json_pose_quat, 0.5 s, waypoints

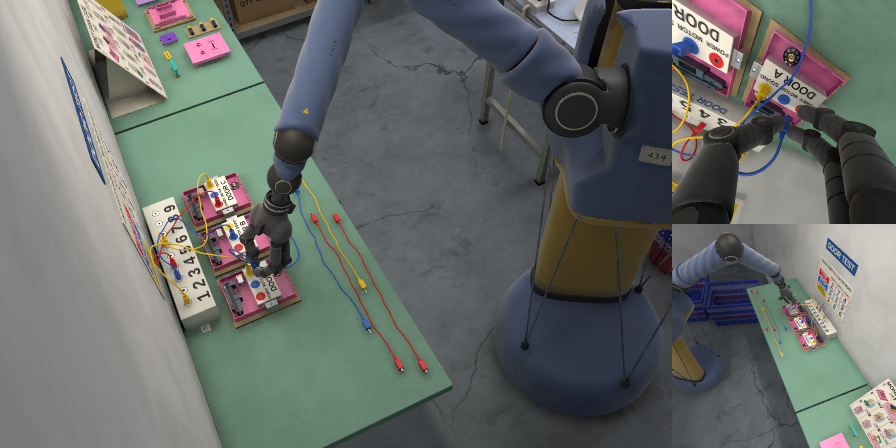R 359 -935 114, 26 -32 -91, 51 85 -16, 9, tips 0 -11 174, 15 26 178, -15 14 177. Base. Camera 1211 -521 1375, -61 -15 -78, -14 99 -8
{"arm": {"position": [0.359, -0.935, 0.114], "rotation": [0.170, 0.247, 0.946, -0.127], "gripper": 0.009, "thumb": [0.000, -0.011, 0.174], "index": [0.015, 0.026, 0.178], "middle": [-0.015, 0.014, 0.177]}, "base": [0.000, 0.000, 0.000]}

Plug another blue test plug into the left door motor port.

{"arm": {"position": [0.358, -0.948, 0.090], "rotation": [0.172, 0.249, 0.944, -0.130], "gripper": 0.000, "thumb": [0.000, 0.002, 0.167], "middle": [-0.015, -0.004, 0.169]}}
